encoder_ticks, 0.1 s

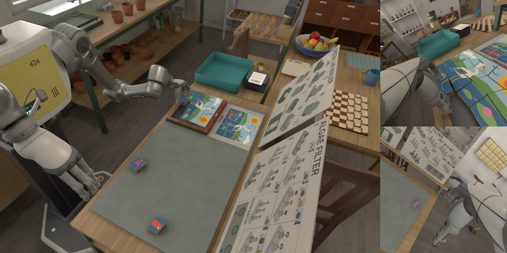R joints 73 66 -38 129 -108 102 -108, 486 -177 342, 0 0 -100, 100 0 0, 104, tips 9 -10 133, 25 112 135, 7 113 135, -11 113 131. L joints -7 25 4 130 -13 -107 86, 411 512 62, 24 1 -97, -7 -100 -3, 29, tips 14 -19 123, 17 -80 124, 7 -49 68, -12 -47 60. Torso joints 771. Base. Camera 874 -339 835, -32 63 -70, 89 46 1
2874,2796,1618,3517,825,3203,815,104,9,-10,133,25,112,135,7,113,135,-11,113,131,1964,2336,2089,3526,1902,828,3022,29,14,-19,123,17,-80,124,7,-49,68,-12,-47,60,771,0,0,2048

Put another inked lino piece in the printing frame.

2874,2796,1619,3517,825,3203,815,104,9,-10,133,25,112,135,7,113,135,-11,113,131,1957,2332,2084,3518,1894,843,3027,13,15,-32,120,19,-67,120,7,-48,68,-12,-47,60,771,0,0,2048
